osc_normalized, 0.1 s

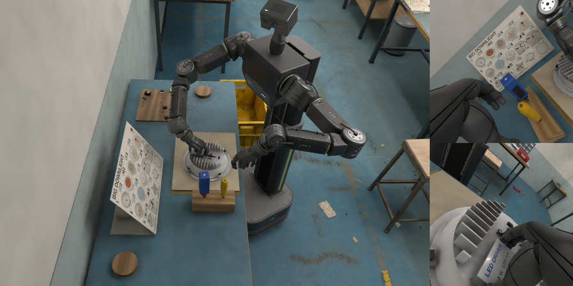R 445 16 67, 0 -1 -100, -74 67 -1, 58, tips 13 3 104, 20 74 105, 6 73 104, -8 36 47, -18 35 42. L 416 331 289, 0 0 -100, -91 42 0, 53, tips 13 -7 104, 20 -72 105, 5 -72 105, -9 -34 55, -18 -32 50. Base. Camera 1035 1028 1410, -38 -56 -74, -86 51 5

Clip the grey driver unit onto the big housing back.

[0.002, -0.001, 0.006, 0.000, 0.000, 0.000, -0.47, 0.000, 0.000, 0.000, 0.000, 0.006, 0.001, 0.000, 0.000, 0.000, 0.000, 0.000, 0.000, 0.000, 0.000, 0.000, 0.000, 0.000, 0.000, 0.000, 0.000, 0.000, -0.31, 0.000, 0.000, 0.000, 0.000, 0.000, 0.000, 0.000, 0.000, 0.000, 0.000, 0.000, 0.000, 0.000, 0.000, 0.000, 0.000, 0.000, 0.000]
